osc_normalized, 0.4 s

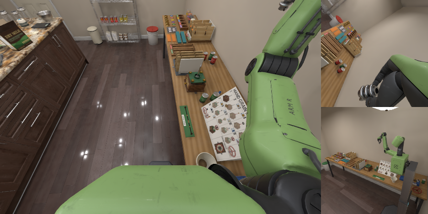R 599 -416 709, 18 -43 -88, 97 -7 23, 15, tips 15 26 124, 15 66 125, 6 45 62, -10 43 56. Base. Head 0 58. Camera 120 0 802, 53 0 -85, 0 -100 0

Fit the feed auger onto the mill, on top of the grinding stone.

[-0.007, -0.012, 0.000, 0.000, 0.000, 0.000, 1.00, 0.000, 0.000, 0.000, 0.000, 0.000, 0.000, 0.000, 0.000, 0.000, 0.000, 0.000, 0.000, 0.014, 0.000, 0.041, 0.000, 0.000]
